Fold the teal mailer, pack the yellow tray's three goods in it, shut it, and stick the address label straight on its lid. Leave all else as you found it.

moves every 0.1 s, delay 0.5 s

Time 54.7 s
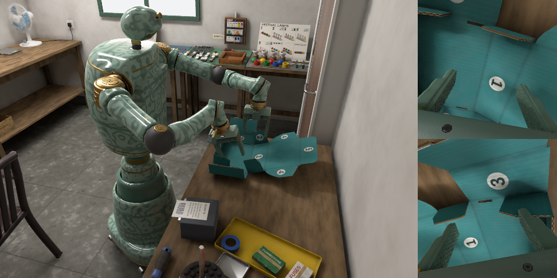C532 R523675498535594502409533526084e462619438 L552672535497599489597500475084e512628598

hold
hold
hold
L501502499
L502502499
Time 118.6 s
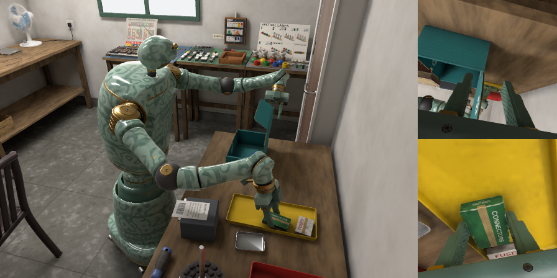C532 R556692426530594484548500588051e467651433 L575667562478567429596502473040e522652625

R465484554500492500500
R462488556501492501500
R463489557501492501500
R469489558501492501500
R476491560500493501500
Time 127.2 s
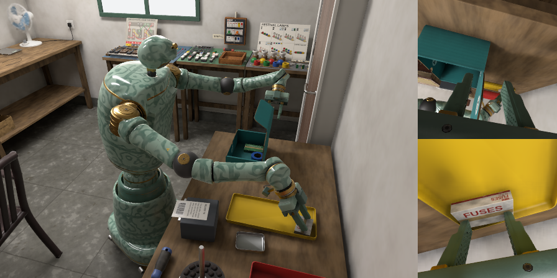C532 R580689420553581476541500591046e480649445 L575667562478567429596502473040e522652625

R493483503504499510500
R492483504504500511500
R494489503503500508500
hold
hold
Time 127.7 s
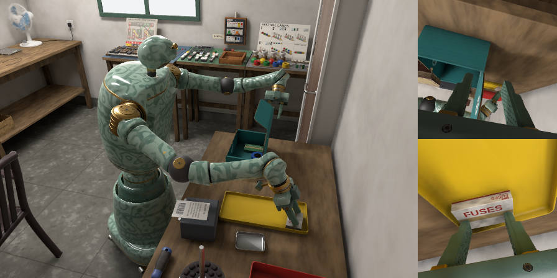C532 R574689426546587483535500594046e477650442 L575667562478567429596502473040e522652625

R499499500
hold
hold
R511503521492493496540
R521506540486487493540e500513504
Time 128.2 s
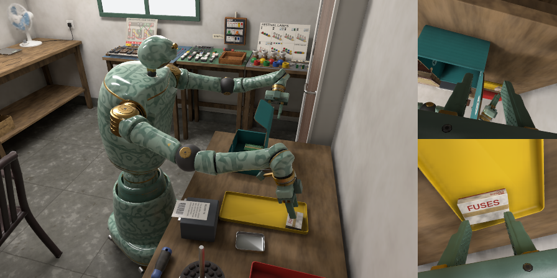C532 R572684427534593488534499594046e483643447 L575667562478567429596502473040e522652625

R517508534489490495540e501510505
R506508513496496498519
R500511501
R499512499
R499510500
R499507501
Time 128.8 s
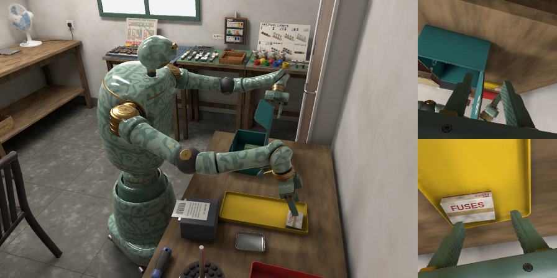C532 R576685435540590482526508596079e482646448 L575667562478567429596502473040e522652625

R499503500
hold
hold
R500500500500500500472
hold
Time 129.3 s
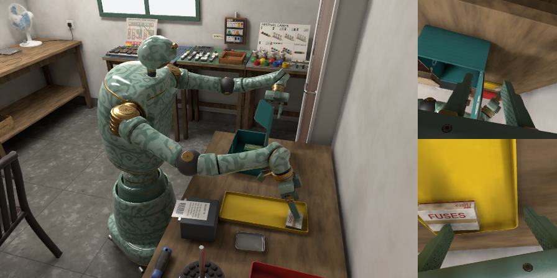C532 R578690438542589480522511597098e482649449 L575667562478567429596502473040e522652625

hold
hold
hold
hold
hold
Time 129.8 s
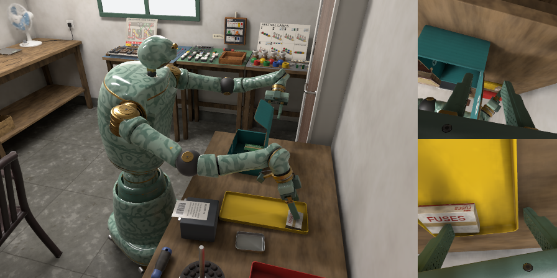C532 R578691438542588480522511597081e482649449 L575667562478567429596502473040e522652625

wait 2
R502501497
R504501494
R506501493
R506499493
R504493496
R500485495502502500500
R491480483507508501500
R483480471511514502500
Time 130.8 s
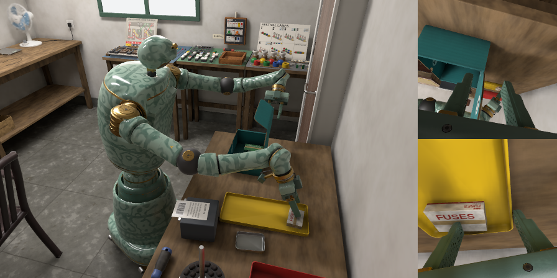C532 R579691437542588480522511597070e483648450 L575667562478567429596502473040e522652625

R486488477509511502500
R494496492
hold
hold
R499501500500500499518
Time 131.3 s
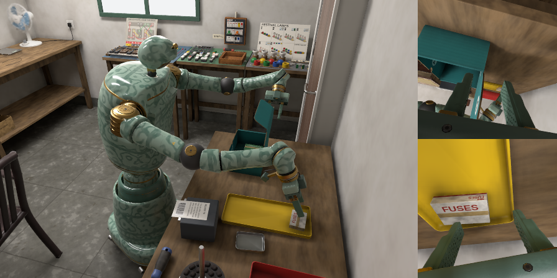C532 R579686433540590482527507596070e485644452 L575667562478567429596502473040e522652625

R499503499
R499508499
R500512500
R500514500
R499514500
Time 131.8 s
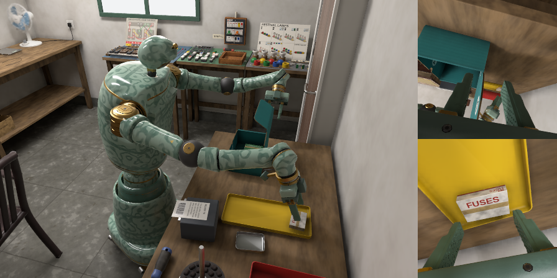C532 R576683427537592485536500593070e485641451 L575667562478567429596502473040e522652625

R499511501
R499508500
hold
R499501500
hold
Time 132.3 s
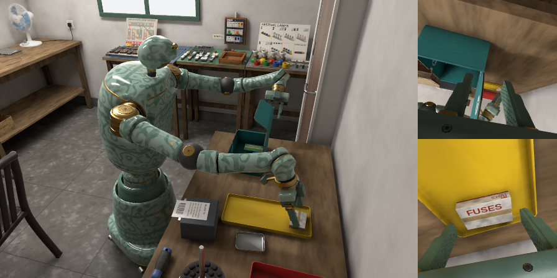C532 R576688427538592486536500593088e485644450 L575667562478567429596502473040e522652625

hold
R500499500500500500497
hold
R500499501500500500497
R499499500500500500497
R499499500500500500497
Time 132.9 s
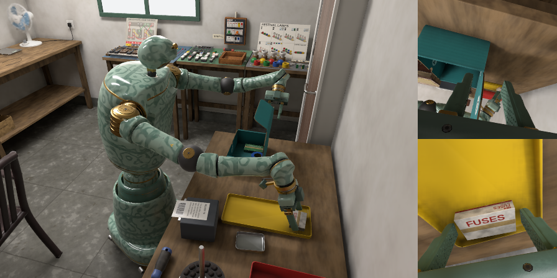C532 R576692427538592486536500593088e484646450 L575667562478567429596502473040e522652625

R499499500500500500497
R499500500500500500497
R499500500500500500497
R499499500500500500497
R500499500500500500497
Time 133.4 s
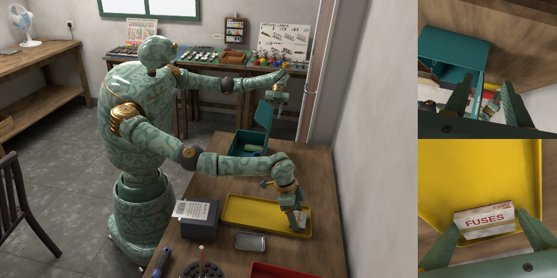C532 R576692427538592486536500593080e484645451 L575667562478567429596502473040e522652625

hold
R499499500500500500497
R496489502
R491470505
R483462513e482497475
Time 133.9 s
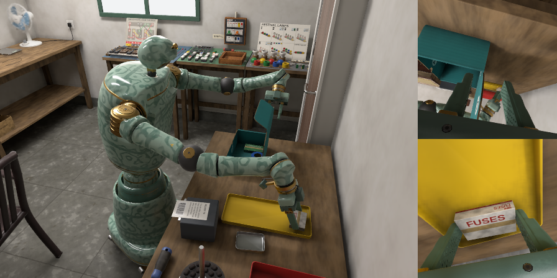C532 R576692427537592486536500593075e484646451 L575667562478567429596502473040e522652625

R471468523500499500500
R462478533500498501500
R457484539500497501500
R454487543500497501500
R452488543501497501500
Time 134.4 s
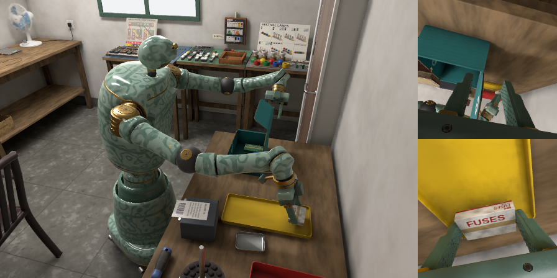C532 R574684428538592486536500593074e483645448 L575667562478567429596502473040e522652625

R452488544501497501500
R453488544501497501500
R456489546
R464490549501498501500
R475492553500498501500
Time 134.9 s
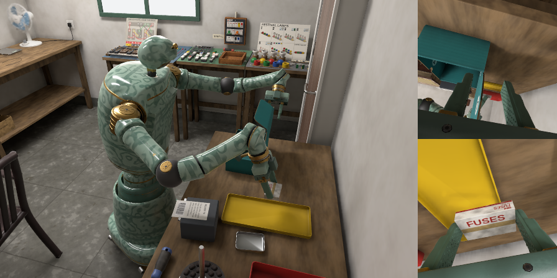C532 R553674447539591486532501595074e468648433 L575667562478567429596502473040e522652625

R488495555
R499498557
R507500556
R510501555e536494537
R511502554
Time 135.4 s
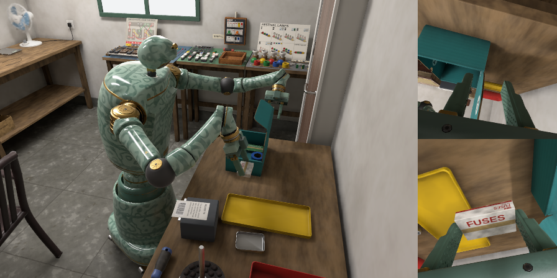C532 R531668471540591488528500596074e462643427 L575667562478567429596502473040e522652625

R510508549
R506522535
R502536521e507529516
R499545509
R498544503500499499500
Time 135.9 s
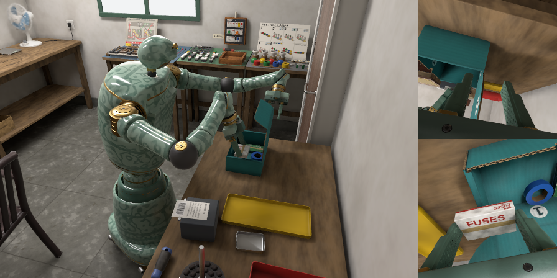C532 R533668500538592488528501596074e479636441 L575667562478567429596502473040e522652625

R498534500
R498521500
R499510500
hold
hold
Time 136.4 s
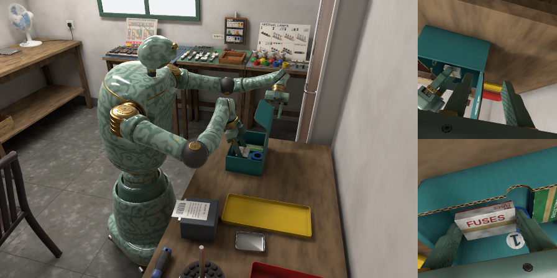C532 R535685514538592489528500596074e487645454 L575667562478567429596502473040e522652625

R499500500500500501507
hold
hold
hold
hold
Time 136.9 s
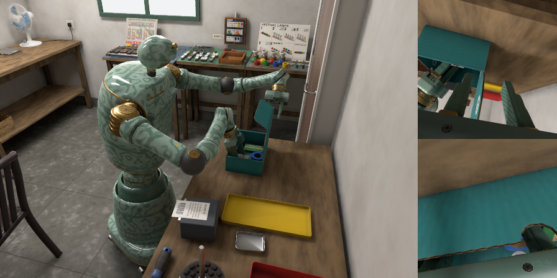C532 R535692514539591489527500596074e485652454 L575667562478567429596502473040e522652625

hold
R500498500
R501478499
R503454498
R502443492501494498500e500470490
R501448484503486496500
R499465473504477495500
R498482466505471494500
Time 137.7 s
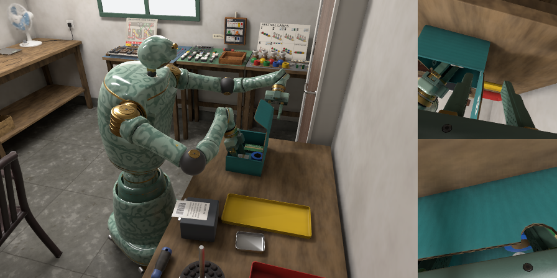C532 R535692514538592489527500596081e485652454 L575667562478567429596502473040e522652625

R496492463506469493500
R495494462506469492500
R496494463506468491500e457528475
R498494465505468491500e464523482
R503496468505468491500e476517491
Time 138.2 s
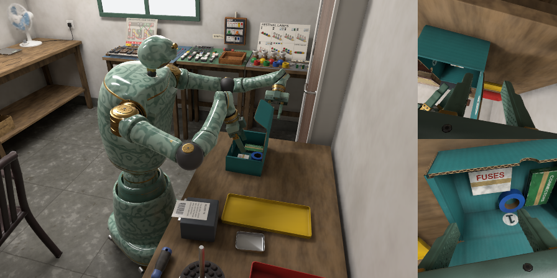C532 R536669507544590500509496600081e481643446 L575667562478567429596502473040e522652625

R510498471505468491500e490513499
R518500475506468491500e506509508
R524502478505468492500e521502515
R529503480505468492500e533494522
R530503482504470491500
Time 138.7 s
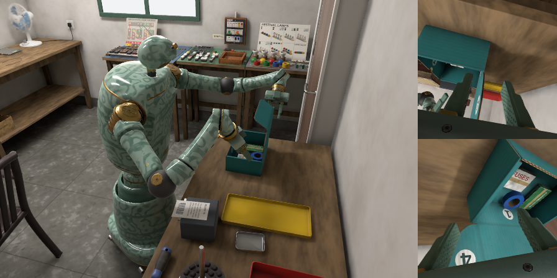C532 R534665487547581535452490587081e460658430 L575667562478567429596502473040e522652625

R521503488503479493500
hold
R501500500499498499500
hold
hold
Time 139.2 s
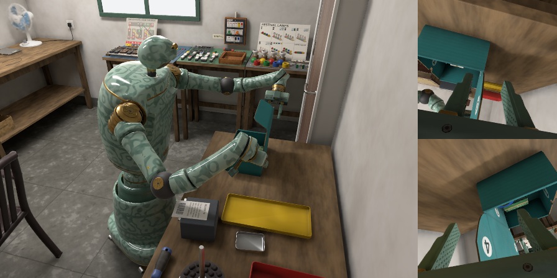C532 R544665473528570566411493545081e465661435 L575667562478567429596502473040e522652625

R500499500
R499495500 L499495500
R498488500e497485499 L498488500e498487498
R498480500e495473500 L498480501e495476496
R498472500500500499500e496466503 L498472501499500499500e494470493
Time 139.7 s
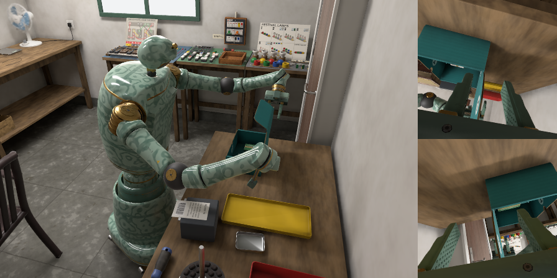C532 R550666470519566572404498527081e473656440 L575667562478567429596502473040e522652625

R498472501e498468505 L498472501e495470492
R500474500e498470506 L500475500e495470491
R500478500e499473507 L500478500e495471491
R499479500e499474507 L499479499e495472490
R499480500e499474508 L499479500e495472489
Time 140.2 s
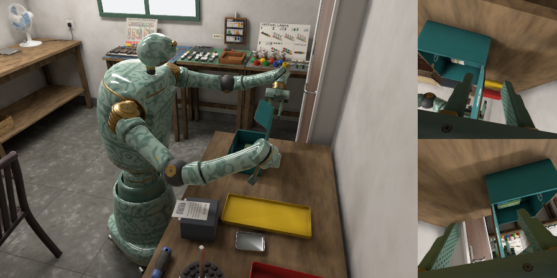C532 R550662470519567572404498527081e472650440 L575662562478567429596502473040e521647625

R500479500e500472509 L500479500e495470487
R500480500e500472510 L500481500501500500500e495468486
R500484500e501475511 L500485500e495469485
Re501485508 L500493500e496480487
R501499500
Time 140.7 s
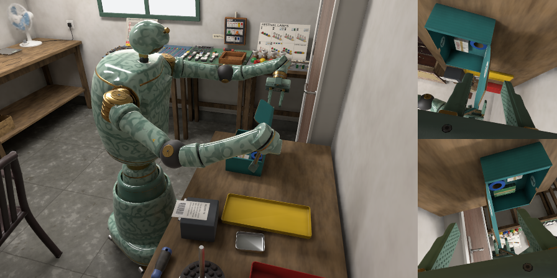C532 R549649471519567572404498527081e471635443 L574649562478566428596502473040e519631620

R501501500
L501499500
L500498500500500500500
R499498500500500500461
R501507507 L496507492
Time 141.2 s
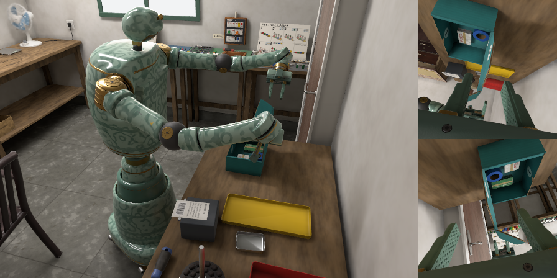C532 R549640471519567572404498527081e471622448 L574641562478567429596502472040e516616613

R503521519 L493520480
R504530526 L491528473
R505528526500500500500 L491527473
R505524523 L492524475
R505521523 L492522477
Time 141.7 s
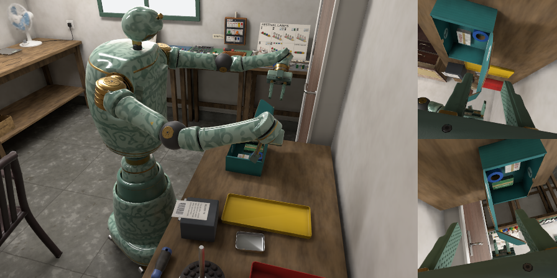C532 R550641470519567572404498527060e471622449 L575642562478567429596502472040e516616612

R503515516 L494515484500499500500
R501506508 L497506493
hold
hold
hold
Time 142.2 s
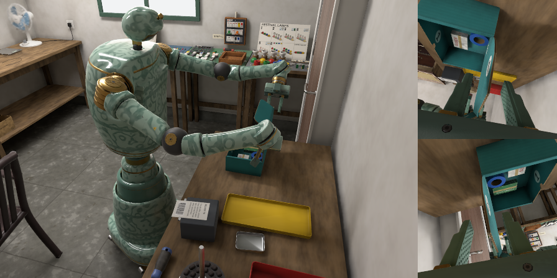C532 R552654482519567572404498527042e472631453 L571654549478567429596502472040e514626608

hold
hold
R499498499 L499498501
hold
hold
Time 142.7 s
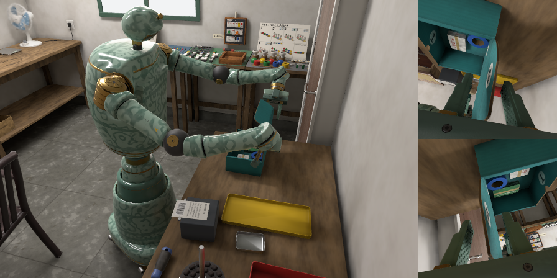C532 R554658486519567572404498527042e472633455 L570658545478567429596503473040e513629607

R500499501500500500460 L499500500500500500460
R499500502500500500460 L500500500500501500500
R498501503500502500470 L500501501500500499500
R497502503499510500500 L499500501500491499500
R496502503499520501500 L496501501500481500500
R494503504499529501500 L493501501501471500500
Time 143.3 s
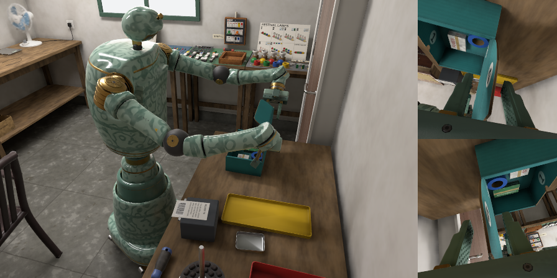C532 R553658486519567572404498527042e472633455 L569658545478567429596503473040e513630607

R494503505499535501500 L492501500501465500500
R493504507498539501500 L491501499501461500500
R494504508498540502500e479517493 L492501498501460501500
R495504509498540501500e490516503 L492502496501460500500e485520507
R496505509498539500500e500516513 L492502495501461499500e487519493
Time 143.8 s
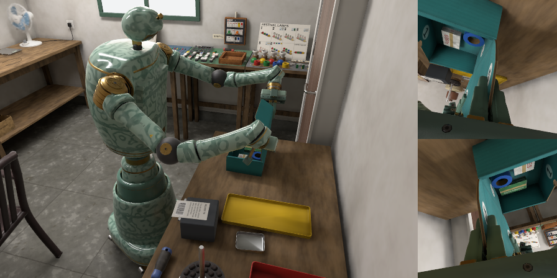C532 R553657487533567566411498546002e466638451 L569658546492567426600502491002e511637613

R496505510498537498500e507517522 L492503494500463498500e489519481
R497505510498535497500e511518531 L492503494499465498500e489518472
R497506511499532495500 L492504493497467496500
R496506511499529492500 L491505494496471494500
R494507511499522489500 L490506495494478491500
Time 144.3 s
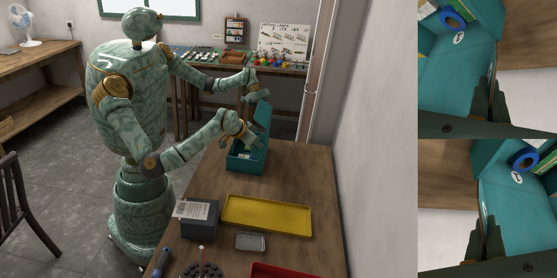C532 R550657489570567527464500593002e453649445 L565658545544567440581500559002e500653627

R493509510498514486500 L489507497493485488500
R491511509496506483500e483512498 L487509499493493484500e484513513
R489513508494501480500e479508487 L486511500493498481500e485510526
R488514507493498479500e477506484 L486513500494502480500
R488515506492497479500e479505486 L487513500494503479500
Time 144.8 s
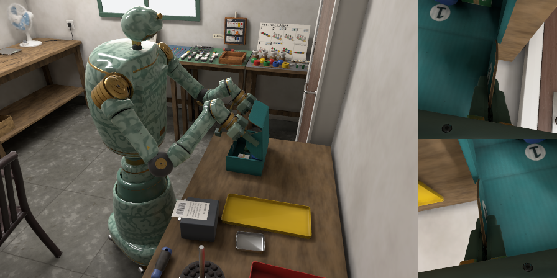C532 R547657492580557479526500597002e456660460 L561659544579556475531499595002e492664614

R490516505492497480500e483504490 L488514500495504479500
R491515504492498483500e487504495 L489513499496504481500
R494511504495498490500 L492509498498503489500
hold
hold
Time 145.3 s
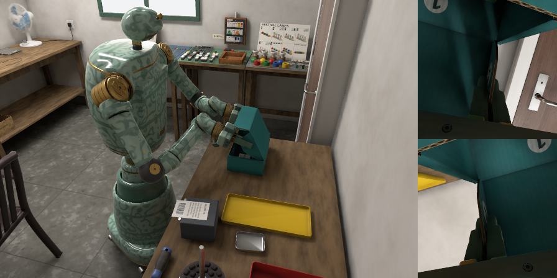C532 R541661495592521468534496594002e447666459 L555663545596521479521503598002e482671621

hold
L498501496500502502540
L498501496500502502540
L498501497501501501540
L500500500501500500538
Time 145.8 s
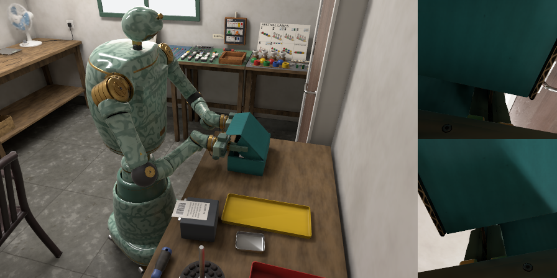C532 R538665496595497469530497595002e441667456 L552667546597497476524503597002e478672628

hold
hold
hold
hold
L497500501
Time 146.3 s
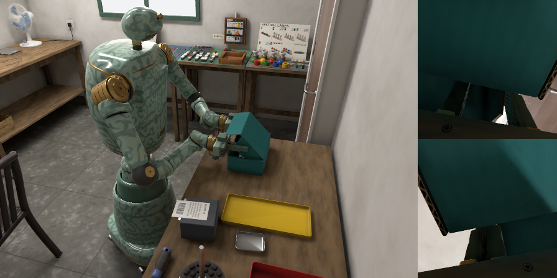C532 R538665496595497470530498595002e441667456 L552667545597498475525502597060e478672628

L480500506
L464501514
L467499525503503501500e484498534
L483496536508506501500e497483550
L503492542513510503500e511463561
L517488541517514505500e521446563
L521482524521517508500
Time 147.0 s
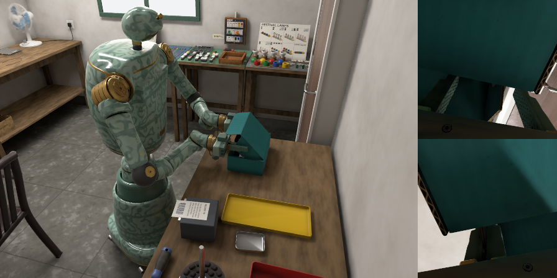C532 R538665496595497470530497595002e441667456 L549667546597498475525502597076e476673629

L517478506523518512500
L512476493524518514500
L509476490524518515500
L508477489524518516500
L507477489524518516500
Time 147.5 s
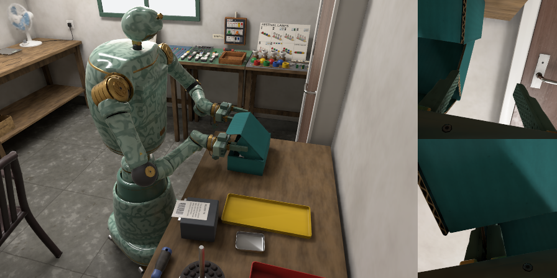C532 R538665496595497470530498595002e441667456 L543664563592508462539487591076e476660655

R500503500 L504478485523519515500
L499480482523520515500
L491484475522521515500
L484489469521522514500
L478494463520523514500
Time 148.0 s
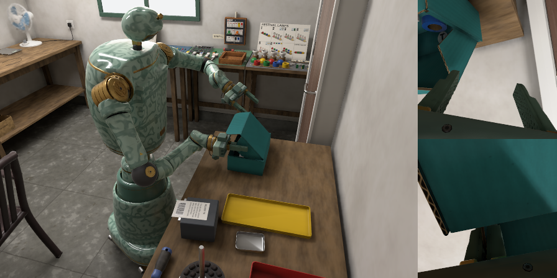C532 R538665497595497470530498595002e441667456 L550652562570548447570466563076e494632661

L475497459519524513500
L473499458518524513500
L475504460517522512500
L483517469512515509500
L491529480506507505500
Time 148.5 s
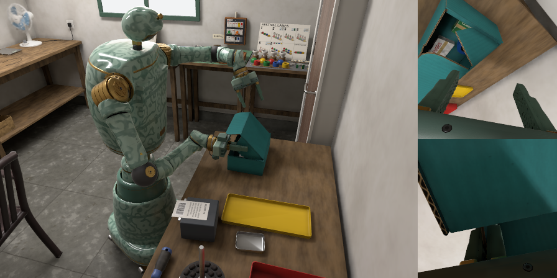C532 R538665497595497470530498595002e441667456 L548643551535582455594470519076e510613644

L497523492
L499509498500500500500
hold
hold
L500500500
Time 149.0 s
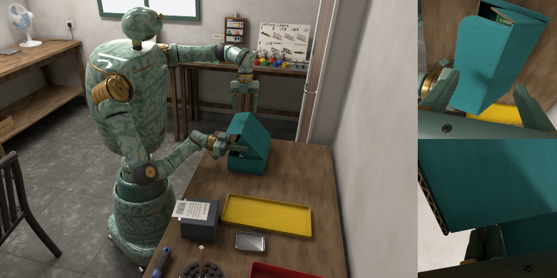C532 R538665497595497470530498595002e441667456 L536645531502597477596492475076e517604613

hold
hold
L500501499
hold
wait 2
R500503500500500502528 L502501503500501500500
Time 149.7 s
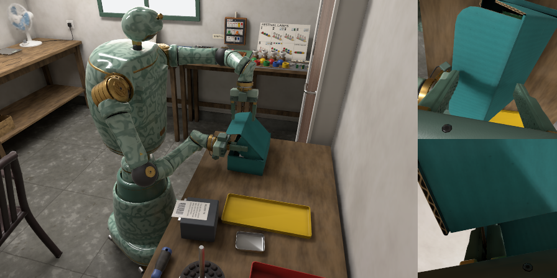C532 R538665497595497470530498595002e441667456 L536651529500598478596494473076e517607610

L504502504
L503502503500501500500
R497500501 L501500502
R480500509
R464500514
R460498503498498502500e476501487 L499500500
